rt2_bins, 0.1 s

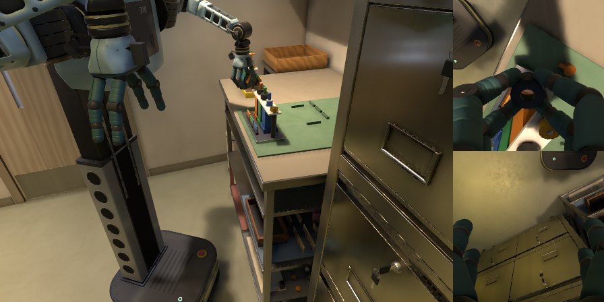R 302 -329 1210, 0 0 -100, 0 100 0, 112, tips 19 -66 131, 19 66 131, -19 66 131, -19 -66 131. L 280 469 1003, 1 0 -100, 57 82 1, 11, tips 19 12 130, 19 -15 130, -19 -14 130, -19 13 130. Base. Camera 605 -694 1402, -29 80 -52, 95 31 -6

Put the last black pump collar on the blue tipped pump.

0 128 128 128 128 128 128 0 128 128 128 128 128 128 128 128 128 128 128 128 141 113 138 128 128 151 255 128 128 128 128 128 128 128 128 128 128 128 128 128 128 128
